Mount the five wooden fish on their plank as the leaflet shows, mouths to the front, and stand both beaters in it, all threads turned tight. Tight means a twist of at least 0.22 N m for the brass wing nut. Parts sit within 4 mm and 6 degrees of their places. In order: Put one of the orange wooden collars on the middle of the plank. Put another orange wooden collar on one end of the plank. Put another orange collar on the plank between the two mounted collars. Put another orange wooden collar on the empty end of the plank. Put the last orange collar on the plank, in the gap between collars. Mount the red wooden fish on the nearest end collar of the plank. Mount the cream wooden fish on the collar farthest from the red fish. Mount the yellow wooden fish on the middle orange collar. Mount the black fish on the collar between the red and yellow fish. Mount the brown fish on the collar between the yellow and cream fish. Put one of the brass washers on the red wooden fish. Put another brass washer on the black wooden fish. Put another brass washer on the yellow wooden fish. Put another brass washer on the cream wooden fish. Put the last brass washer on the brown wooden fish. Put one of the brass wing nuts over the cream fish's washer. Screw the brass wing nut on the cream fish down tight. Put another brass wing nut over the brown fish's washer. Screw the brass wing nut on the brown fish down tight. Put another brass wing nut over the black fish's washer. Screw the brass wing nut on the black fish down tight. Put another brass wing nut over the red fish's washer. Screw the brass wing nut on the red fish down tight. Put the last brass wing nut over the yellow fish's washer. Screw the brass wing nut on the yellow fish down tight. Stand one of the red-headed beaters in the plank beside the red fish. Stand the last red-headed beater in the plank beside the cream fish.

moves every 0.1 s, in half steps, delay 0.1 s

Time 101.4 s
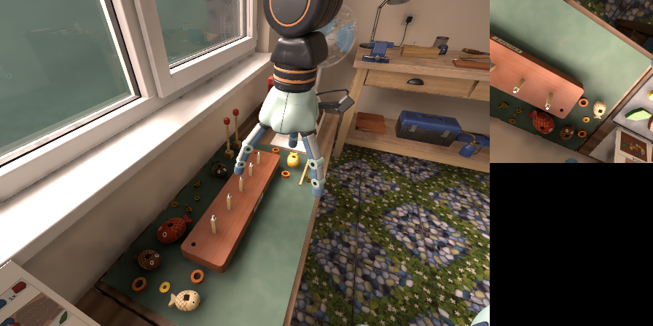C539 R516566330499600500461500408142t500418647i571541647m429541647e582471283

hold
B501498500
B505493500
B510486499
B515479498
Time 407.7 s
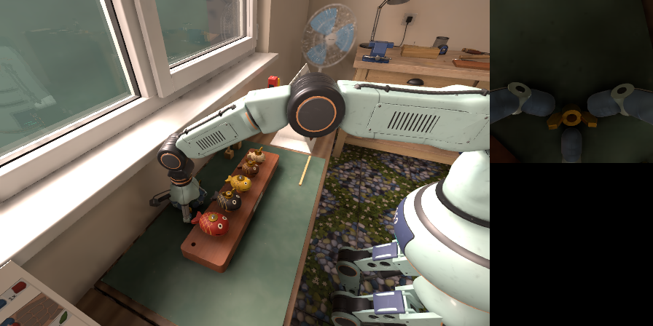C539 R452646368495600505482494598030t500477632i519512632m480512632e533547352

hold
Rt500504500i496498500m504498500
Ri496498500m504498500
Rt500503500i496498500m504498500
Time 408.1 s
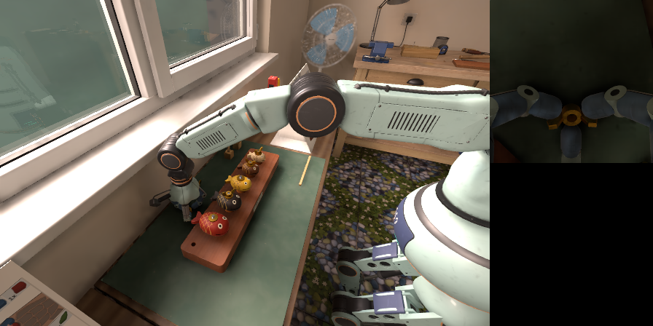C539 R452646368495600505482494598018t500483633i515509632m485509633e533547352

Rt500504500i496497500m504498500
Rt500504500i496497500m500500499
Rt500499500i495498500
Rt500500499i498499498m503498498
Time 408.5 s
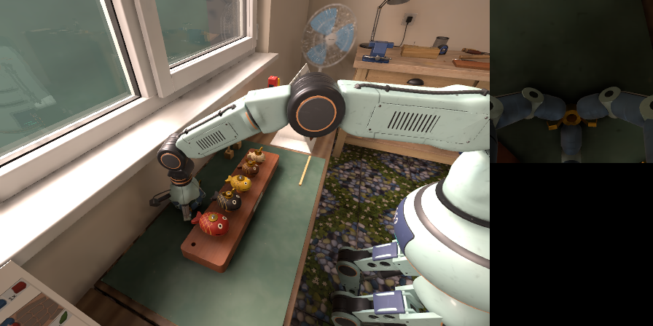C539 R452646368495600505482494598014t500486633i512506633m485508633e533547352

Rt500503497i496498496m507496496
Rt500504498m507496497
Rm505498498
Ri495499497m505497497
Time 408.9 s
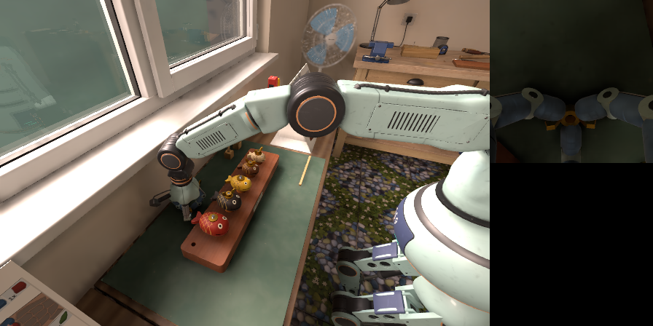C539 R452646368495600505482494598012t500486632i512506632m486508632e533547352

Rt500503498i494498497m506496496
Rm507496496
Rt500504498
R500496500500498500500
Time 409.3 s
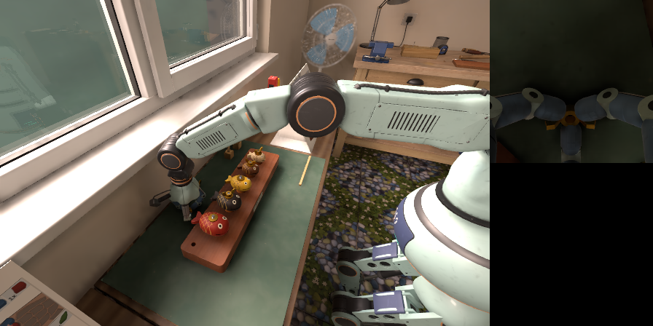C539 R452646368495600505482494598012t500486632i511506632m487508632e533547352

R500474500499484497500
R501448498499466497500t500504497i494498496
R506426494498440496500m508496495
R511416491497416493500t500505497i493497496m509495495
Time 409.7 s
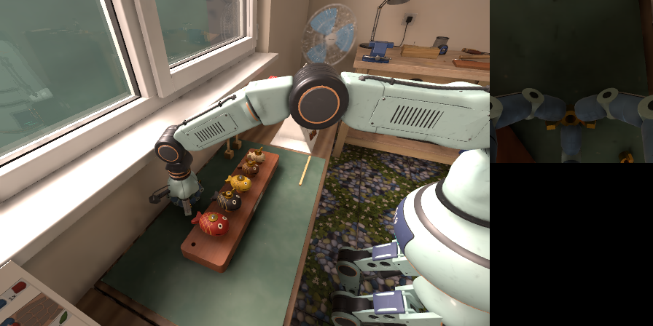C539 R452636367495600503457495590012t500486632i511506632m487508632e534539352

R518414483497404493500i493497495m509495494
R524416475496400495500
R535428466496402495500
R544438455496402495500
